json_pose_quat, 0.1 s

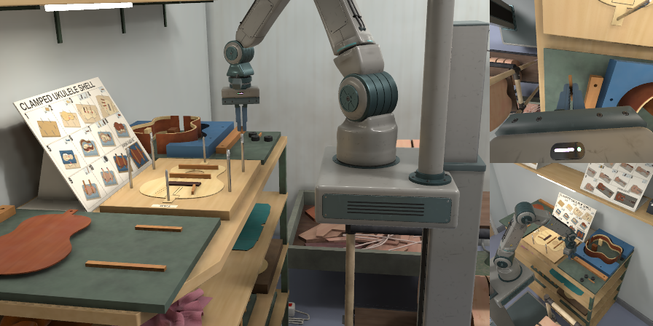R 425 -235 980, 0 0 -100, 98 19 0, 5. Base. Camera 81 1357 1346, 20 -94 -28, -98 -20 -4
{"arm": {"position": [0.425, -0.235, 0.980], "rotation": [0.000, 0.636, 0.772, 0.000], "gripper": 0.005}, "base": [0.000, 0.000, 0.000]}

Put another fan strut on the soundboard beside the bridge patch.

{"arm": {"position": [0.436, -0.184, 0.984], "rotation": [-0.002, 0.646, 0.764, 0.000], "gripper": 0.000}}
